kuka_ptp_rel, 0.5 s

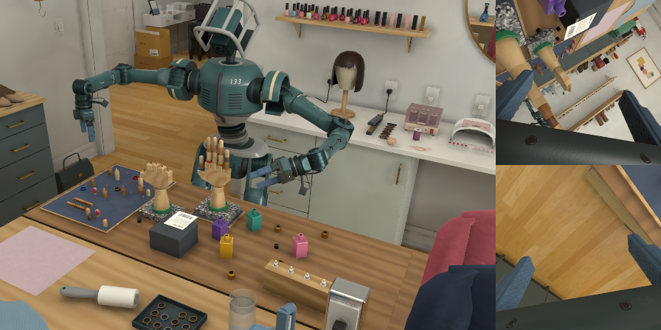R joints 118 101 -113 105 -94 95 -138, 316 -536 142, 0 -1 -100, 62 79 -1, 108. L joints 54 66 -50 80 138 -62 -123, 546 305 212, 37 -85 -38, 72 0 70, 100. Torso joints 437. Base. Camera 1870 727 960, -85 -29 -45, -34 94 3

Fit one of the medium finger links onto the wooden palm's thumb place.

R: PTP_REL {A1 -0.03, A2 -0.16, A3 -0.07, A4 -0.09, A5 0.04, A6 -0.05, A7 0.07}
L: PTP_REL {A1 0.07, A2 -0.18, A3 -0.05, A4 -0.27, A5 -0.06, A6 -0.11, A7 -0.03}
SET_base({forward -2.2, left -14.6, turn_left 15.54})
